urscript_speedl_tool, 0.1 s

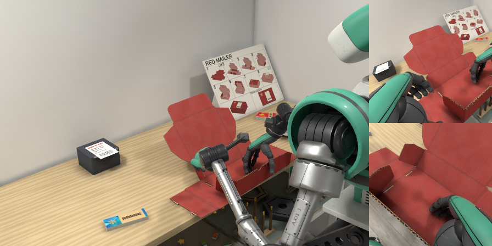R 236 790 1293, 3 92 -39, -81 25 53, 80, tips 15 0 124, 21 94 126, 4 95 126, -12 95 121, -28 95 107. L 77 700 1143, 28 90 35, 46 19 -87, 60, tips 15 -9 125, 21 -84 125, 4 -84 125, -12 -85 122, -27 -87 109. Base. Camera 1644, -1 42 91, 100 3 0

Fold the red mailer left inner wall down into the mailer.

speedl(in_tool([0.000, 0.000, 0.000, 0.00, 0.00, 0.00]), a=5) # right
rq_move(43) # right
set_thumb([0.000, 0.000, 0.000]) # right
set_index([0.000, 0.000, 0.000]) # right
set_middle([0.000, 0.000, 0.000]) # right
set_ring([0.000, 0.000, 0.000]) # right
set_little([0.000, 0.000, 0.000]) # right
speedl(in_tool([-0.129, 0.134, 0.030, 0.61, 0.10, 0.30]), a=5) # left
rq_move(96) # left
set_thumb([0.000, 0.000, 0.000]) # left
set_index([0.000, 0.000, 0.000]) # left
set_middle([0.000, 0.000, 0.000]) # left
set_ring([0.000, 0.000, 0.000]) # left
set_little([0.000, 0.000, 0.000]) # left
set_base([0.000, 0.000, 0.00])
